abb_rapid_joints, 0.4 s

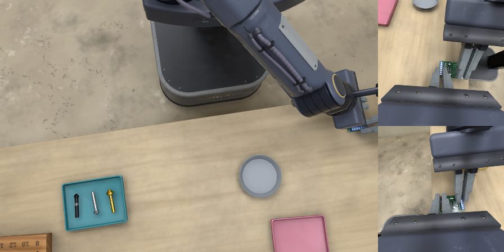R joints -32 54 2 83 35 34 96, 472 217 27, 1 70 -71, 100 -2 0, 5. L joints 5 36 -12 82 23 68 65, 523 220 22, 0 -56 -83, -100 1 0, 7. Torso joints 422. Camera 592 -191 777, -17 3 -99, 15 99 1
T_ROB_R: MoveAbsJ [-32.0,54.0,1.9,82.9,35.3,33.5,95.7], vmax, fine, tool0;
T_ROB_R: g_MoveTo 4.5;
T_ROB_L: MoveAbsJ [4.8,36.3,-12.4,82.0,22.7,67.9,64.8], vmax, fine, tool0;
T_ROB_L: g_MoveTo 6.5;
Set_torso [421.7];

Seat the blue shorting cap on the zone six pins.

T_ROB_R: MoveAbsJ [-31.8,54.4,2.0,82.8,35.4,33.3,95.4], vmax, fine, tool0;
T_ROB_R: g_MoveTo 4.3;
T_ROB_L: MoveAbsJ [4.8,36.4,-12.4,82.0,22.7,67.8,64.8], vmax, fine, tool0;
T_ROB_L: g_MoveTo 0.0;
